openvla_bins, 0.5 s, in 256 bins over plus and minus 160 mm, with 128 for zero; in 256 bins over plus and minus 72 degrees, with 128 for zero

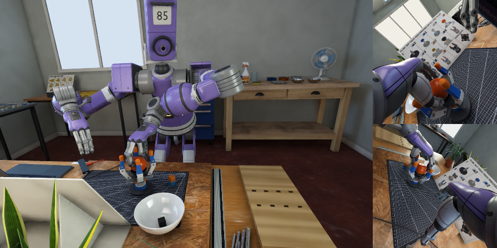R -394 85 778, 4 95 32, 63 22 -74, 96, tips 15 -12 123, 21 106 124, 4 106 125, -13 107 122. L -175 134 719, 0 100 5, 46 -4 89, 49, tips 15 -15 124, 24 -78 125, 7 -78 125, -10 -43 56. Base. Camera 479, -4 -95 -32

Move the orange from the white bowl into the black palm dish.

128 128 128 128 128 128 255 128 128 128 128 128 128 128 128 128 128 128 128 129 133 130 128 128 128 91 128 128 128 128 128 128 128 128 128 128 128 128 128 128 128
